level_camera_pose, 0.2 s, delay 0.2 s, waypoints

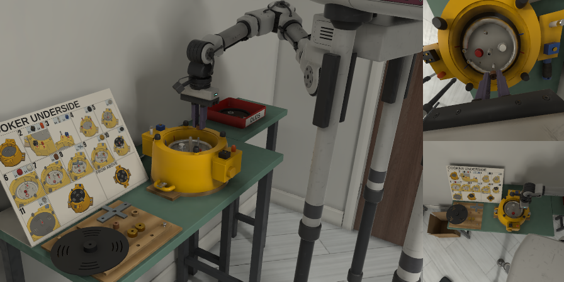R -17 522 1300, 1 100 0, -84 1 55, 15. Base. Camera 1447, 2 41 91, 100 -4 0
R496630575501600500416501555015 B500500500

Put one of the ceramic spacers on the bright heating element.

R496633575500600499416500555000
